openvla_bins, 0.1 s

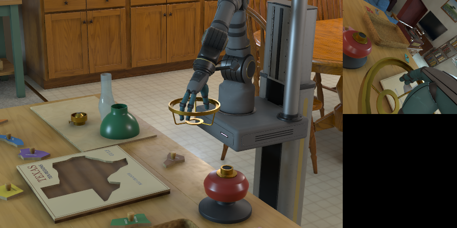R 69 -5 1572, -2 95 33, -59 26 -77, 81, tips 13 -18 100, 20 90 104, 4 96 105. Base. Camera 720, 1 -94 -34

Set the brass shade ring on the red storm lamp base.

128 128 128 128 128 128 255 128 128 128 128 128 128 128 128 128 134 151 129
